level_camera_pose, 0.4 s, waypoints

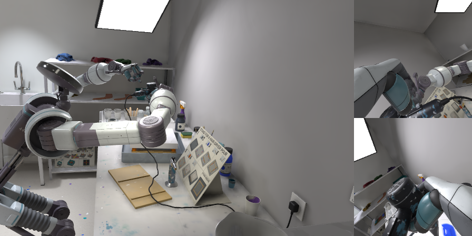R -143 383 1818, -70 46 55, 61 -2 79, 62, tips 19 16 153, 30 98 154, 5 98 155. L -216 269 1732, 61 64 -46, -51 77 39, 0, tips 30 -55 100, 26 -61 154, 9 -54 93. Base. Camera 1560, 2 27 96, 100 -8 0
R464596704430546555561498579062t500500500i500500500m500500500 L446567683561564454449577539000t500500500i500500500m500500500 B500500500

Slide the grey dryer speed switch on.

R464596704430546555561498579047t509547488i499469493m501481495 L446574682563563454451578540000
